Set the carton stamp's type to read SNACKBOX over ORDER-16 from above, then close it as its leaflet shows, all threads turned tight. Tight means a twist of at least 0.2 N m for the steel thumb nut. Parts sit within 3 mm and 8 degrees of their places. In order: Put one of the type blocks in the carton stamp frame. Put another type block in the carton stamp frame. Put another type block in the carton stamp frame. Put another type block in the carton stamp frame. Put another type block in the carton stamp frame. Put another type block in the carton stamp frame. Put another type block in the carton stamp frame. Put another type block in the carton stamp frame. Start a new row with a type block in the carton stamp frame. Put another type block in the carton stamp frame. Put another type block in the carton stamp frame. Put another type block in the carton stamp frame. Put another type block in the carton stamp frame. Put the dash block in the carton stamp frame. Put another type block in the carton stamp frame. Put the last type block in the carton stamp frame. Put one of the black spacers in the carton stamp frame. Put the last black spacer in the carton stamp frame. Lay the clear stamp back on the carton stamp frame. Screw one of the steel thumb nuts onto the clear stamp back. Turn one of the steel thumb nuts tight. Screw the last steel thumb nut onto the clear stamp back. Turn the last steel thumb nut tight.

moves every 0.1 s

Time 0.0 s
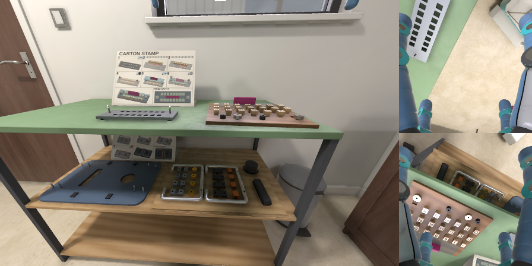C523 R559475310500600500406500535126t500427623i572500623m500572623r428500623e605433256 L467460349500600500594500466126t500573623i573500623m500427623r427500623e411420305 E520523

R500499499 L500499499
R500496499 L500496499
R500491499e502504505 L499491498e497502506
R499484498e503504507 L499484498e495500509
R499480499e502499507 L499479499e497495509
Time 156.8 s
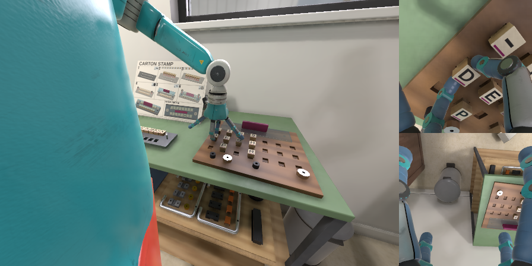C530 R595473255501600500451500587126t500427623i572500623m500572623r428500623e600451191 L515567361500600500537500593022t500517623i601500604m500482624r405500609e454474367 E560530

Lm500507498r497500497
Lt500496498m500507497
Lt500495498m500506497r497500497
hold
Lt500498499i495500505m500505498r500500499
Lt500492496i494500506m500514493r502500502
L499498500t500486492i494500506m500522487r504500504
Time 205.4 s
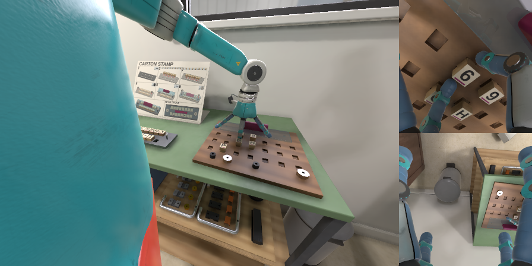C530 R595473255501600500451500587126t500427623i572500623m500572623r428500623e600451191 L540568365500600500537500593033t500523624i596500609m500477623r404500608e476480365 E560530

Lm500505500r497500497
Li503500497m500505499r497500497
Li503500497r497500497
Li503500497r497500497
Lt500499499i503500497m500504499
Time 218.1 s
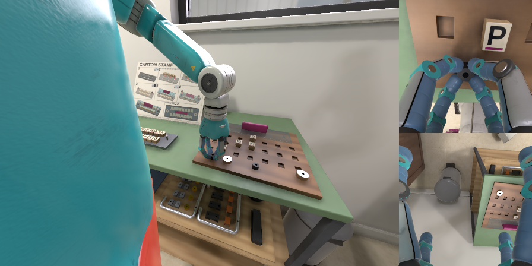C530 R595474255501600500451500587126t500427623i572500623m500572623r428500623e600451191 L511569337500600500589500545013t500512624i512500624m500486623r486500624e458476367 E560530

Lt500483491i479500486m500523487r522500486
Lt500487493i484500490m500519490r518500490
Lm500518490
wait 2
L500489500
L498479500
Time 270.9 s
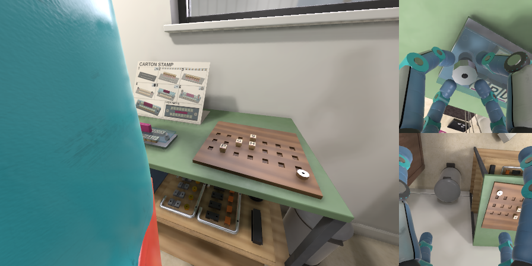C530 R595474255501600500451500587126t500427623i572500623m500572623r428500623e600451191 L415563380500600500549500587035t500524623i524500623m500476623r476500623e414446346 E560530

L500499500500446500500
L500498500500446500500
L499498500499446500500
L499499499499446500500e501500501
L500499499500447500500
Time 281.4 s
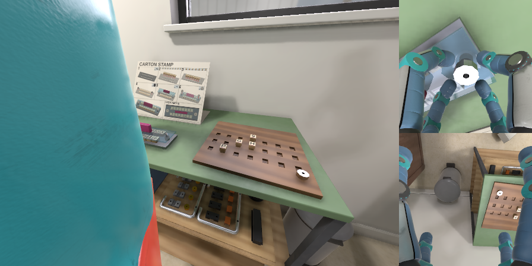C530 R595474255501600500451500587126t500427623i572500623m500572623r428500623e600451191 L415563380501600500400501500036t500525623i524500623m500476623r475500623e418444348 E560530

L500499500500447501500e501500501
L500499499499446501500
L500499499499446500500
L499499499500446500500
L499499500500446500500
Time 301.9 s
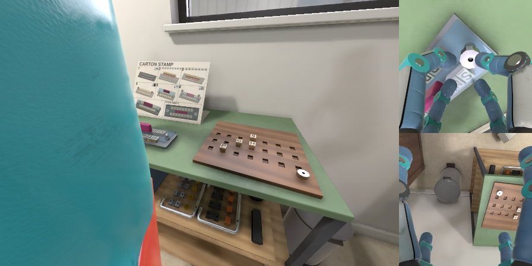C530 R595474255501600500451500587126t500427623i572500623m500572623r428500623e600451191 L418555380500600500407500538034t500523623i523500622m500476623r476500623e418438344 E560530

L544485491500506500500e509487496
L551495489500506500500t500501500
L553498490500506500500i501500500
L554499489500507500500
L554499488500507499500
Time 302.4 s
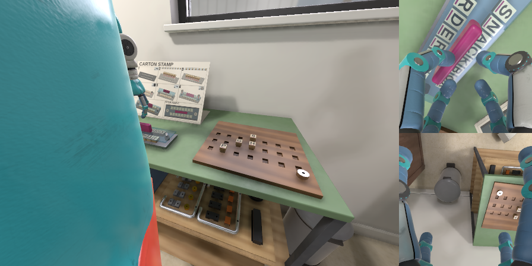C530 R595474255501600500451500587126t500427623i572500623m500572623r428500623e600451191 L445551374500600500413500549036t500525623i524500623m500476623r475500623e425434346 E560530

L554498488500507499500
L554499488500507500500
L553499487500507500500
L553499486500506499500
L553498485500506499500
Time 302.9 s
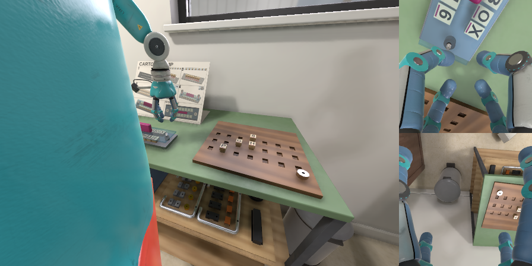C530 R595474255501600500451500587126t500427623i572500623m500572623r428500623e600451191 L471551368500600499419500559036t500525623i525500623m500476623r475500623e425446353 E560530

L552498484501507499500e488579520
L551498483501507500500
L552498480500507500500
L551498477500507500500
L550498476500507500500
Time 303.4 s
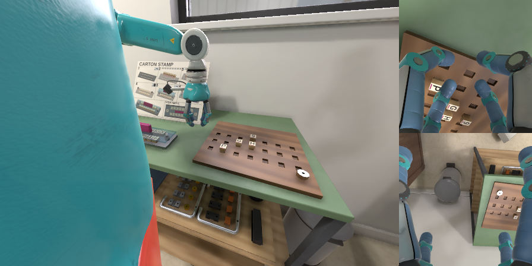C530 R595474255501600500451500587126t500427623i572500623m500572623r428500623e600451191 L502551357500600500428500569036t500525623i525500623m500476623r475500623e430485362 E560530

L549499475500507500500
L547499474500507500500
L547498472500507500500
L547498470500507500500
L546498469500507500500
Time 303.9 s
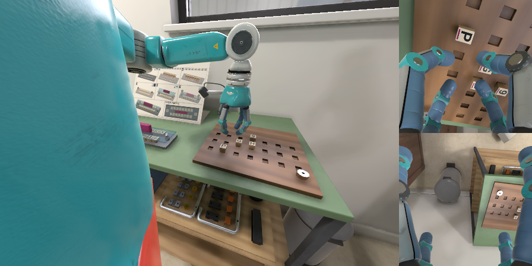C530 R595474255501600500451500587126t500427623i572500623m500572623r428500623e600451191 L528551343500600500437500578036t500525623i525500623m500476623r475500623e458502363 E560530

L545498470501507499500
L545498469501507499500
L544499469500507500500
L545499468500507500500
L545498469500507500500
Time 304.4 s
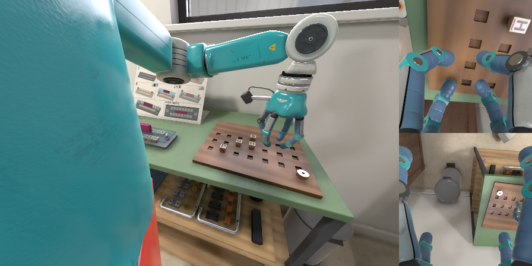C530 R595474255501600500451500587126t500427623i572500623m500572623r428500623e600451191 L552551327500600500448500585036t500525623i525500623m500476623r475500623e486507355 E560530

L541505471500507499500
L533518476500506499500
L522525484500504499500
L511524492
L503517498
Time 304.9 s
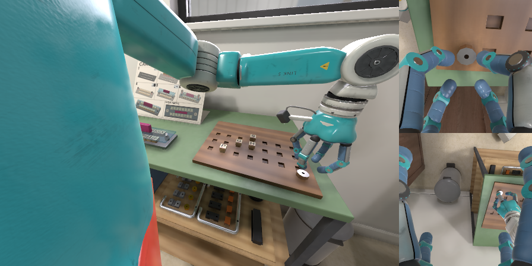C530 R595474255501600500451500587126t500427623i572500623m500572623r428500623e600451191 L568560316500600500456500590036t500525623i525500623m500476623r475500623e501510344 E560530

L499507500
hold
hold
hold
L499505500
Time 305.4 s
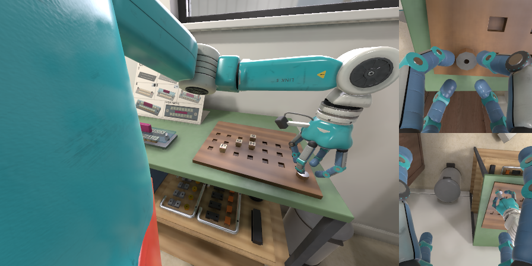C530 R595474255501600500451500587126t500427623i572500623m500572623r428500623e600451191 L568563316501600500456500590036t500525623i525500623m500476623r475500623e501511344 E560530

L499512500
L499515500
L499513501500500501500
L499507501
L499502500
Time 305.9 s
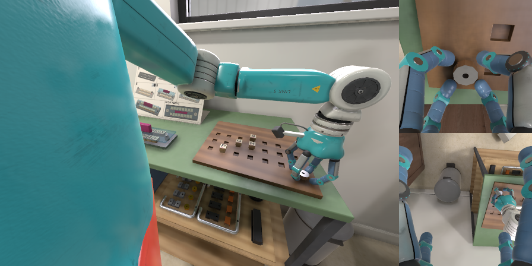C530 R595474255501600500451500587126t500427623i572500623m500572623r428500623e600451191 L568569317500600500456500590036t500525623i525500623m500476623r475500623e500514342 E560530

hold
hold
Lt500496500i496500500m500504500r504500500
Lt500495500i495500500m500505500r505500500
Li495500500m500505500
Lt500495500i495500500m500505500r505500500
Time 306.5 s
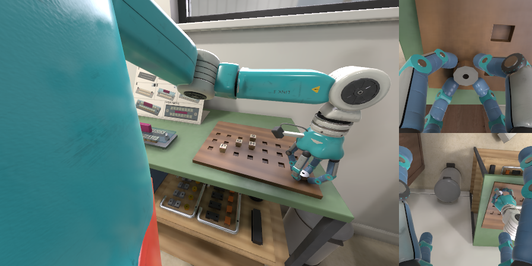C530 R595474255501600500451500587126t500427623i572500623m500572623r428500623e600451191 L567569317500600500456500590027t500520623i520500623m500480623r480500623e500514342 E560530

Lt500495500i495500500m500505500r505500500
Li495500500m500505500r505500500
Lt500501500i494500500m500501500r501500500
Lt500496498i493500497m500507497r507500497
Lt500489495i485500492m500516492r516500492
Lt500487494i483500490m500519490r519500490
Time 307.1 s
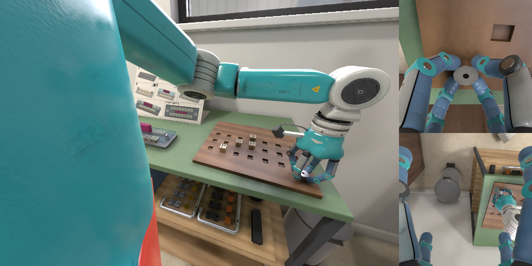C530 R595474255501600500451500587126t500427623i572500623m500572623r428500623e600451191 L567569317500600500456500590021t500517623i516500624m500483623r482500623e500514342 E560530

hold
hold
L499489499m500517491
L498478500
L495464502
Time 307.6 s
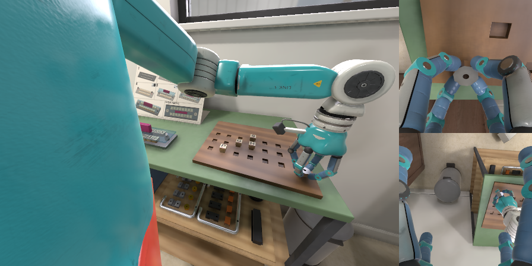C530 R595474255501600500451500587126t500427623i572500623m500572623r428500623e600451191 L567565317500600500456500590020t500517623i516500623m500483623r483500623e500512343 E560530

L488458504
L474465511
L460478518t500488493i483500490m500518490r518500490
L451489522t500486493i481500489m500520489r521500489
L449496523500500500500t500485492i478500487m500523487r523500487
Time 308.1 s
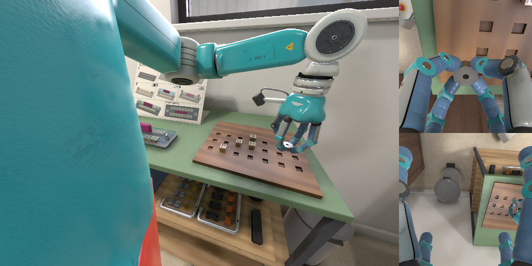C530 R595474255501600500451500587126t500427623i572500623m500572623r428500623e600451191 L552551324500600500456500590020t500516623i516500623m500483623r483500623e487507354 E560530

L449499523t500484491i477500486m500524486r524500486
L449499523
L449499523
L449499523
L449499523
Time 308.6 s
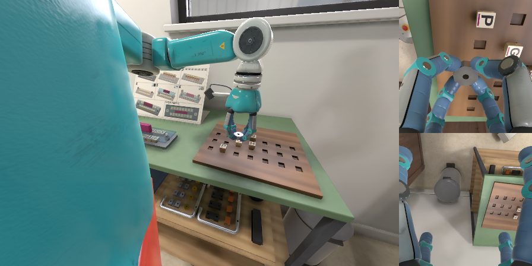C530 R595474255501600500451500587126t500427623i572500623m500572623r428500623e600451191 L525551336500600500456500590019t500516622i516500623m500484623r483500623e458501363 E560530

L448499523
L449499523
L450499523
L449499524500499500500
L449499523
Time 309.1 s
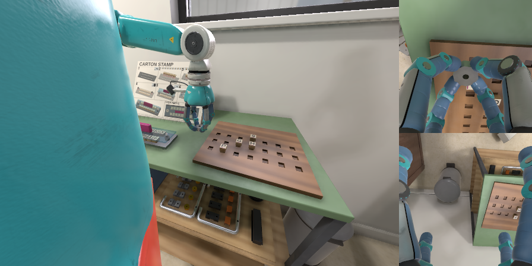C530 R595474255501600500451500587126t500427623i572500623m500572623r428500623e600451191 L498551349500600500455500589019t500516622i516500623m500484623r483500623e428481361 E560530

L449499523
L450500522
L454504521
L459509520
L473515514
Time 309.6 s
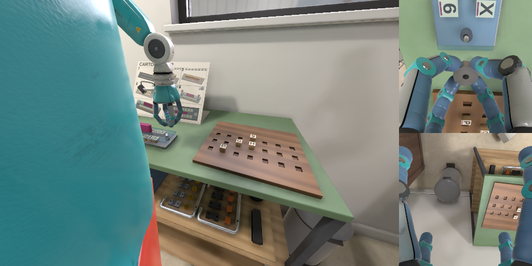C530 R595474255501600500451500587126t500427623i572500623m500572623r428500623e600451191 L473553361500600500455500589019t500516622i516500623m500484623r483500623e425446353 E560530

L487517506
L496511501
hold
L500499499
hold
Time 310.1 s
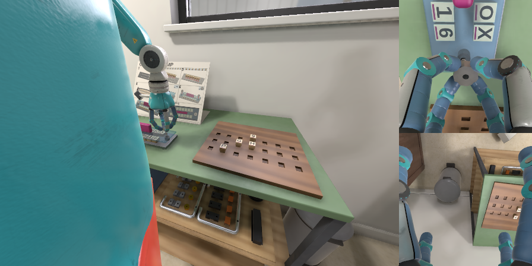C530 R595474255501600500451500587126t500427623i572500623m500572623r428500623e600451191 L470559362500600500455500589019t500516622i516500623m500484623r483500623e424449354 E560530

hold
L500501499
L500502497
L499503498
L499503499
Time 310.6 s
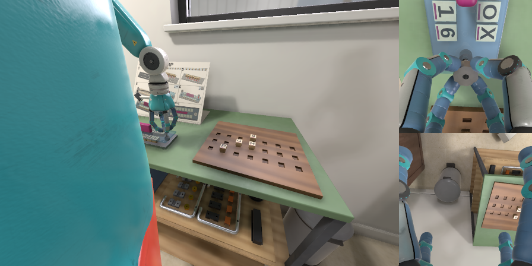C530 R595474255501600500451500587126t500427623i572500623m500572623r428500623e600451191 L470560362500600500455500589019t500516622i516500623m500484623r483500623e423451354 E560530

L500504499
L500504499t500485492m499524486
L499503500m499524486
L499503500m499523486
Lm499523486
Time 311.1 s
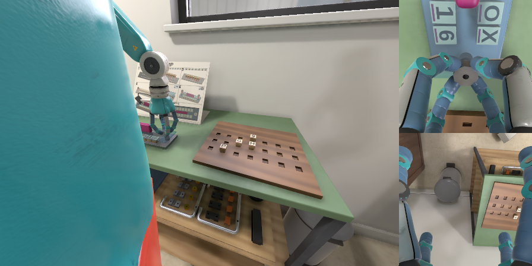C530 R595474255501600500451500587126t500427623i572500623m500572623r428500623e600451191 L470562362500600500455500589019t500516622i516500623m500484623r483500623e422455355 E560530

Lm499523486
Lm499523486
Lm499523486
L499499500500502500500t500483490i475501484m499526483r526501483
L499499500500518500500t500480488i472501481m499529480r529501480
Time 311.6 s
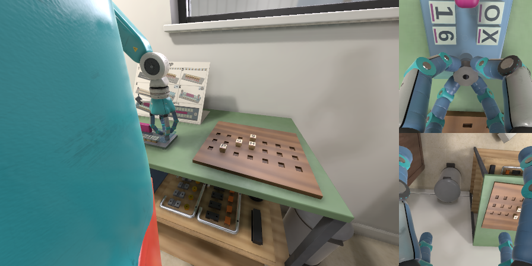C530 R595474255501600500451500587126t500427623i572500623m500572623r428500623e600451191 L470563362500600500456500590019t500516622i516500623m500484623r483500623e422455355 E560530

L499500500500536500500m499530480r530501480
L499500500500546500500i472501480m499530480
L499499500501547500500m499530480
L499499500501548500500m499530480
L499499500500549500500m499530480
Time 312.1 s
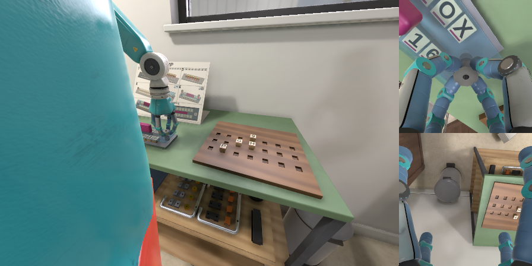C530 R595474255501600500451500587126t500427623i572500623m500572623r428500623e600451191 L470563362500600501532499595019t500516622i515500622m500484623r483500623e422455355 E560530

L499500499500548500500i472501481m498529480r530501480
L499500499500548500500i472501481m498529480r530501480
L499499499500548500500i472501481m498529480r530501480
L499499499500548500500i472501481m498529480r530501480
L499500499501548500500i472501481m498529480r530501480
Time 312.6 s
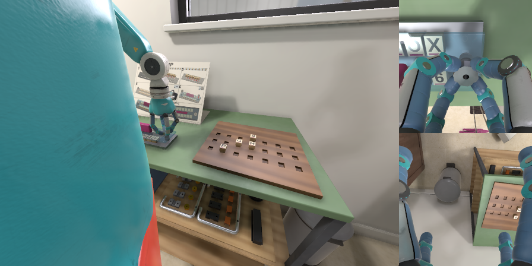C530 R595474255501600500451500587126t500427623i572500623m500572623r428500623e600451191 L470563362500600500594500535019t500516622i516500622m500484623r483500623e422455355 E560530

L499500499501548500500i472501481m498529480r530501480
L498499499500549500500i472501481m498529480r530501480
L498500499500549500500i472501481m498529480r529501480
L498500499500548500500i472501481m498529480r529501480
L498499499500548501500i472501481m498529480r529501480
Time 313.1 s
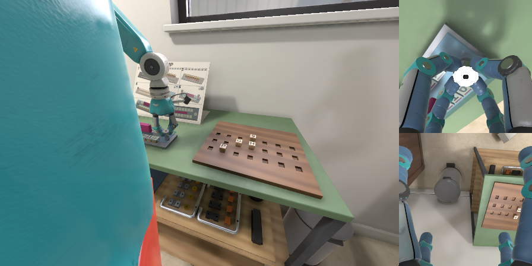C530 R595474255501600500451500587126t500427623i572500623m500572623r428500623e600451191 L470563362501600500586500450019t500516622i516500622m500484622r484500622e422455355 E560530

L498500499501548501500i471501481m498529480r529501480
L498500499501548500500i471501480m498529480r529501480
L498499499500548500500i471501481m498529480r529501480
L498499500500548500500i471501480m498529480r529501480
L498500500500547500500i471501480m498529480r529501480
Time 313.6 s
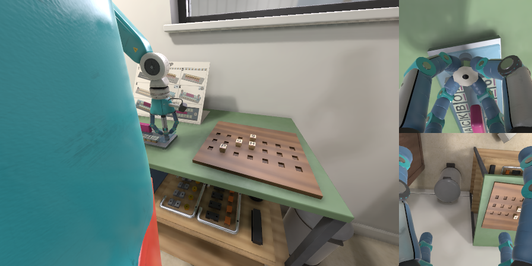C530 R595474255501600500451500587126t500427623i572500623m500572623r428500623e600451191 L470563362501600500516500401019t500516622i516500623m500484623r484500622e422455355 E560530

L498500500500548501500i471501480m498529480r529501480
L498500500500548501500i471501480m498529480r529501480
L498499500501548500500i471501480m498529480r529501480
L498499500501548500500i471501480m498529480r529501480
L498500500500548500500i471501480m498529480r529501480
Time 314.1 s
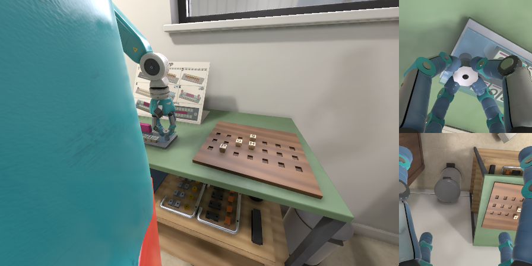C530 R595474255501600500451500587126t500427623i572500623m500572623r428500623e600451191 L470563362500600500434501425019t500516622i516500623m500484623r484500622e422455355 E560530

L498500500500548500500i471501480m498529480r529501480
L498499500501541500500i471501480m498529480r529501480
L498499500501523501500i471501480m498530480r529501480
L498499500500507501500i471501480m498530480r529501480
Li471501480m498530480r529501480
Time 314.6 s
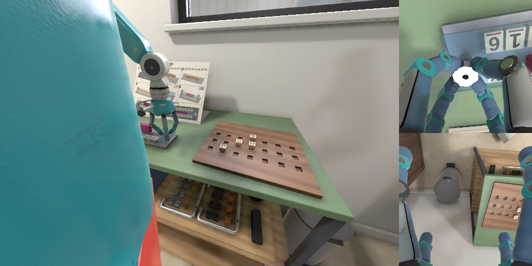C530 R595474255501600500451500587126t500427623i572500623m500572623r428500623e600451191 L470563362500600500404500472019t500516622i516500622m500484623r484500622e422455355 E560530

Li471501480m498530479r529501480
L499499500500500500500i471501480m498530479r529501480
Li471501480m498530479r529501480
Li471501480m498530480r529501480
Li471501480m498530480r529501480
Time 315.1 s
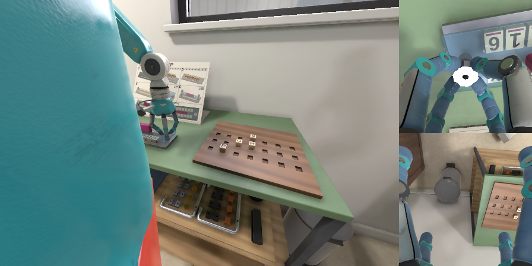C530 R595474255501600500451500587126t500427623i572500623m500572623r428500623e600451191 L470563362500600500404500472019t500516622i516500622m500484623r484500622e422456355 E560530

Li471501480m498530479r529501480
Li471501480m498530479r529501480
Li471501480m498530479r529501480
Li471501480m498530479r529501480
Lt500484491i476501485m498525485r524501485
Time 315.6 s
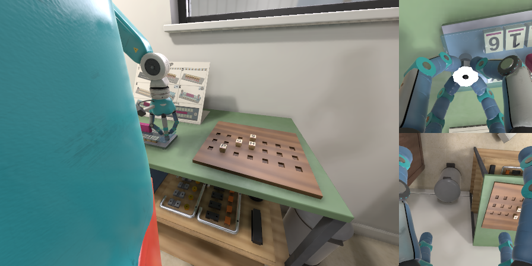C530 R595474255501600500451500587126t500427623i572500623m500572623r428500623e600451191 L470563362500600500404500472019t500516622i516500622m500484623r484500622e422456355 E560530

L499499500500499500500t500494497i490500495m499510495r510500495
L498500500500497500500t500501500i501500500m500499500r499500500
L498500500500495500500t500502500i502500500m500498500r498500500
L499500500500492500500t500503500i503500500m500497500r497500500
L499500500500476500500t500504500i503500500m500497500r497500500
